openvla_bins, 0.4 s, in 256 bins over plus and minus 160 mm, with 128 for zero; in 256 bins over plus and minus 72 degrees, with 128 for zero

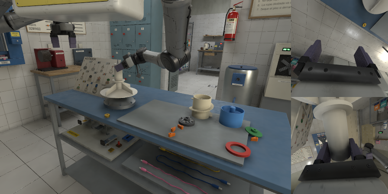R -168 -182 1021, -90 40 19, -5 33 -94, 51. L -418 -265 847, -1 95 33, 96 10 -27, 94. Base. Camera 404, 1 -95 -33

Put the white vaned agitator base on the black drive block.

128 131 129 128 128 128 118 128 128 128 128 128 128 255 128 128 128
